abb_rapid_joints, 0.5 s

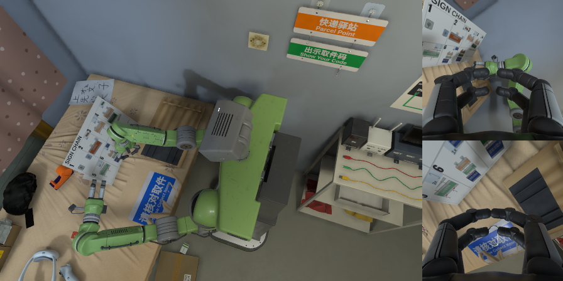R joints -20 29 61 27 129 136 -84, 629 5 180, 16 6 -98, -59 -79 -15, 0, tips 18 -9 130, 18 4 130, -18 15 130, -18 -15 130. L joints 31 9 77 35 130 -127 137, 590 217 369, 39 -90 -19, -36 -34 87, 11, tips 18 14 130, 18 -13 131, -18 -13 130, -18 14 131. Torso joints 597. Base. Camera -37 332 1416, 20 -38 -90, -94 -32 -7
T_ROB_R: MoveAbsJ [-20.3,29.5,60.5,27.1,128.7,136.3,-84.0], vmax, fine, tool0;
T_ROB_R: g_MoveTo 0.0;
T_ROB_R: Set_thumb [18.4,-8.7,130.3];
T_ROB_R: Set_index [18.4,4.4,130.1];
T_ROB_R: Set_middle [-18.4,15.2,130.5];
T_ROB_R: Set_ring [-18.4,-14.7,130.4];
T_ROB_L: MoveAbsJ [30.9,8.8,77.1,35.3,129.7,-127.2,137.5], vmax, fine, tool0;
T_ROB_L: g_MoveTo 10.7;
T_ROB_L: Set_thumb [18.4,13.8,130.1];
T_ROB_L: Set_index [18.4,-12.9,130.6];
T_ROB_L: Set_middle [-18.4,-13.4,130.3];
T_ROB_L: Set_ring [-18.4,13.7,130.7];
Set_torso [596.7];
Set_base [0.0,0.0,0.0];

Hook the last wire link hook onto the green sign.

T_ROB_R: MoveAbsJ [-20.2,28.0,66.7,28.4,122.9,143.2,-76.1], vmax, fine, tool0;
T_ROB_R: g_MoveTo 0.5;
T_ROB_R: Set_thumb [18.4,-7.6,129.6];
T_ROB_R: Set_index [18.4,2.2,128.6];
T_ROB_R: Set_middle [-18.4,12.0,128.9];
T_ROB_R: Set_ring [-18.4,-11.5,128.8];
T_ROB_L: MoveAbsJ [26.8,7.1,74.1,28.4,140.9,-134.1,144.2], vmax, fine, tool0;
T_ROB_L: g_MoveTo 11.0;
T_ROB_L: Set_index [18.4,-12.8,130.7];
T_ROB_L: Set_middle [-18.4,-13.3,130.2];
T_ROB_L: Set_ring [-18.4,13.3,130.7];
Set_base [0.2,0.0,0.0];
